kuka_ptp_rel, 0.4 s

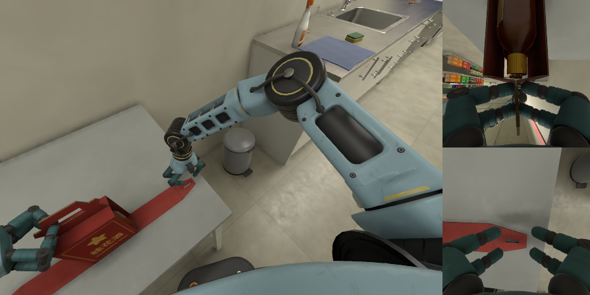R joints 100 0 -131 79 -63 49 -51, 450 30 823, -4 9 -99, 42 -90 -10, 40, tips 18 -28 112, 19 28 112, -19 28 112, -19 -28 112. L joints 96 127 -115 131 -45 56 5, 305 292 977, 37 -78 -51, 91 42 1, 5, tips 18 13 106, 19 -8 103, -19 -6 105, -19 9 106. Torso joints 701. Base. Camera 123 -18 1394, 59 -16 -79, -25 -97 0

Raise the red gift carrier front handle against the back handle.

R: GRIP(39.7)
L: PTP_REL {A1 -0.16, A2 -0.07, A3 -0.74, A4 0.11, A5 -0.19, A6 -0.61, A7 -0.52}
L: GRIP(0.3)
